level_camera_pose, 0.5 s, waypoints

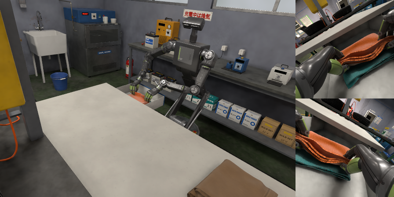R -68 834 1635, -5 91 -40, -65 -34 -68, 5, tips 16 37 124, 22 58 126, 4 57 126, -13 53 122, -28 53 109. L 52 833 1526, -39 92 -8, 65 34 68, 5, tips 17 -38 124, 21 -58 126, 3 -57 126, -13 -54 122, -27 -53 109. Base. Camera 1549, 4 47 88, 100 -8 0
R483708659495591460435466432005t500500500i500500500m500500500r500500500l500500500 L513708631461592492565534568005t500500500i500500500m500500500r500500500l500500500 B500500500

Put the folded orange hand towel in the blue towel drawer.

R483707659495591460435467432027t498489500i498510499m500511500r501514500l500516500 L513707632461592492565534568028t497514500i500491499m502489499r500487499l500485500
